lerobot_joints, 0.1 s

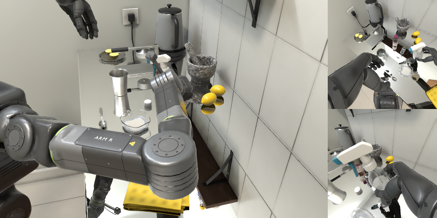R joints -30 98 38 121 68 -39 86, 503 -314 107, 32 56 -76, 91 -41 8, 54, tips 16 15 124, 22 82 125, 4 84 125, -12 82 122, -27 79 109. L joints 140 11 -87 85 113 -90 106, 389 -87 312, -20 -42 -89, -89 -29 34, 55, tips 15 -13 124, 21 -82 126, 4 -83 125, -12 -82 122, -27 -85 110. Torso joints 239. Camera -260 -733 622, 72 42 -55, 50 -86 0
{"right_j1.pos": -29.5, "right_j2.pos": 97.9, "right_j3.pos": 37.5, "right_j4.pos": 120.5, "right_j5.pos": 67.8, "right_j6.pos": -38.5, "right_j7.pos": 86.2, "right_grip.pos": 56, "right_thumb_x.pos": 15.9, "right_thumb_y.pos": 14.8, "right_thumb_z.pos": 124.4, "right_index_x.pos": 21.5, "right_index_y.pos": 82.4, "right_index_z.pos": 125.5, "right_middle_x.pos": 4.2, "right_middle_y.pos": 84.2, "right_middle_z.pos": 125.2, "right_ring_x.pos": -12.4, "right_ring_y.pos": 82.0, "right_ring_z.pos": 121.5, "right_little_x.pos": -27.5, "right_little_y.pos": 79.1, "right_little_z.pos": 109.3, "left_j1.pos": 139.7, "left_j2.pos": 11.0, "left_j3.pos": -86.7, "left_j4.pos": 85.5, "left_j5.pos": 113.0, "left_j6.pos": -89.9, "left_j7.pos": 106.4, "left_grip.pos": 57, "left_thumb_x.pos": 15.3, "left_thumb_y.pos": -12.6, "left_thumb_z.pos": 124.3, "left_index_x.pos": 20.9, "left_index_y.pos": -82.3, "left_index_z.pos": 125.5, "left_middle_x.pos": 4.1, "left_middle_y.pos": -83.1, "left_middle_z.pos": 125.3, "left_ring_x.pos": -12.4, "left_ring_y.pos": -82.1, "left_ring_z.pos": 121.6, "left_little_x.pos": -27.1, "left_little_y.pos": -84.9, "left_little_z.pos": 109.7, "t1.pos": 238.6}

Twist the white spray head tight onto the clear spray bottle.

{"right_j1.pos": -29.3, "right_j2.pos": 105.6, "right_j3.pos": 38.3, "right_j4.pos": 123.2, "right_j5.pos": 74.7, "right_j6.pos": -37.4, "right_j7.pos": 77.6, "right_grip.pos": 40, "right_thumb_x.pos": 17.8, "right_thumb_y.pos": 53.6, "right_thumb_z.pos": 112.3, "right_index_x.pos": 20.9, "right_index_y.pos": 58.8, "right_index_z.pos": 121.4, "right_middle_x.pos": 3.8, "right_middle_y.pos": 71.6, "right_middle_z.pos": 123.3, "right_ring_x.pos": -11.9, "right_ring_y.pos": 75.2, "right_ring_z.pos": 120.7, "right_little_x.pos": -27.4, "right_little_y.pos": 78.9, "right_little_z.pos": 109.3, "left_j1.pos": 139.3, "left_j2.pos": 12.3, "left_j3.pos": -90.8, "left_j4.pos": 90.0, "left_j5.pos": 109.4, "left_j6.pos": -82.9, "left_j7.pos": 118.9, "left_grip.pos": 42, "left_thumb_x.pos": 15.8, "left_thumb_y.pos": -29.7, "left_thumb_z.pos": 122.3, "left_index_x.pos": 20.9, "left_index_y.pos": -73.8, "left_index_z.pos": 125.0, "left_middle_x.pos": 4.1, "left_middle_y.pos": -79.6, "left_middle_z.pos": 124.8, "left_ring_x.pos": -12.4, "left_ring_y.pos": -80.8, "left_ring_z.pos": 121.6, "left_little_x.pos": -27.0, "left_little_y.pos": -83.0, "left_little_z.pos": 109.4, "t1.pos": 239.1}
